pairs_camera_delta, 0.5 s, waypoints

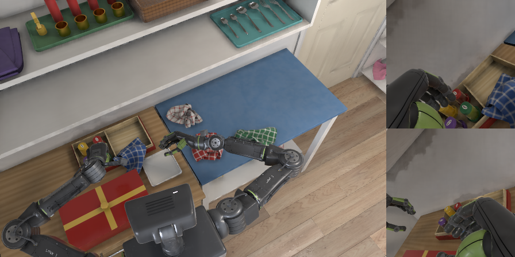R -119 88 1327, -82 57 -4, -52 -71 48, 30, tips 15 25 125, 21 69 125, 4 70 125, -12 70 122, -28 72 109. L -356 119 1307, -2 35 94, 25 91 -34, 41, tips 15 -19 124, 21 -75 125, 4 -74 125, -13 -75 122, -27 -77 109. Base. Camera 2206, -4 -54 -84

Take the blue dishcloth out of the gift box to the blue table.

R: position x=+0 y=+0 z=+0 grip=+1 thumb thumb_x=+0 thumb_y=+0 thumb_z=-1 index index_x=+0 index_y=+0 index_z=+0 middle middle_x=+0 middle_y=+0 middle_z=+0 ring ring_x=+0 ring_y=+1 ring_z=+0 little little_x=+0 little_y=+0 little_z=+0 | L: position x=-13 y=+23 z=+75 rotation rx=+2.5 ry=+1.4 rz=+2.7 grip=-1 thumb thumb_x=+0 thumb_y=+0 thumb_z=+0 index index_x=+0 index_y=+0 index_z=+0 middle middle_x=+0 middle_y=+0 middle_z=+0 ring ring_x=+0 ring_y=-1 ring_z=+0 little little_x=+0 little_y=+0 little_z=+0 | base forward=+0 left=+0 turn_left=+0.0
